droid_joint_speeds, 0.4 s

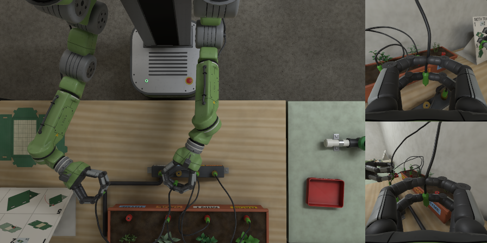R joints 20 -6 58 48 113 -89 36, 646 -150 215, 59 81 0, 81 -59 1, 0, tips 19 -8 130, 18 6 130, -18 11 128, -18 -12 129. L joints -2 -36 68 76 53 -43 59, 625 77 196, 88 -43 -18, -44 -89 -4, 0, tips 19 9 130, 18 -5 130, -18 -12 129, -18 11 129. Torso joints 671. Base. Camera 420 132 1183, -2 -2 -100, 0 100 -2

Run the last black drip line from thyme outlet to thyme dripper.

[-0.19, 0.10, -0.01, -0.02, -0.25, 0.37, -0.07, 1.00, 0.000, 0.000, 0.000, 0.000, 0.000, 0.000, 0.000, 0.000, 0.000, 0.000, 0.000, 0.000, -0.12, 0.09, -0.68, 0.35, 0.54, 0.81, -0.86, 1.00, 0.000, 0.000, 0.000, 0.000, 0.000, 0.000, 0.000, 0.000, 0.000, 0.000, 0.000, 0.000, 0.000, 0.000, 0.000, 0.000]
